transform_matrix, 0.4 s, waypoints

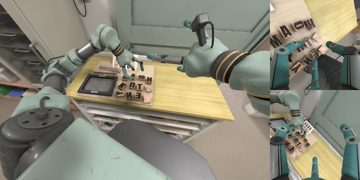R 414 81 379, 60 74 -29, 78 -63 0, 142, tips 0 -82 147, 71 41 147, -71 41 147. L 487 261 164, 29 -45 -85, 35 -77 53, 69, tips 0 42 146, 37 -21 146, -36 -21 146. Base. Camera 92 40 544, 55 32 -77, 50 -87 0
right matrix: 0.185 0.775 0.604 0.414 0.227 -0.631 0.741 0.081 0.956 0.000 -0.293 0.379; gripper: 0.142; thumb: 0.000 -0.082 0.147; index: 0.071 0.041 0.147; middle: -0.071 0.041 0.147
left matrix: 0.892 0.351 0.285 0.487 0.448 -0.774 -0.448 0.261 0.064 0.527 -0.847 0.164; gripper: 0.069; thumb: 0.000 0.042 0.146; index: 0.037 -0.021 0.146; middle: -0.036 -0.021 0.146
base: 0.000 0.000 0.000

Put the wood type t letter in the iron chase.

right matrix: 0.185 0.776 0.603 0.413 0.228 -0.631 0.742 0.081 0.956 0.000 -0.294 0.379
left matrix: 0.892 0.392 0.223 0.498 0.451 -0.780 -0.434 0.232 0.004 0.487 -0.873 0.138; thumb: 0.000 0.043 0.146; index: 0.036 -0.022 0.146; middle: -0.037 -0.022 0.146
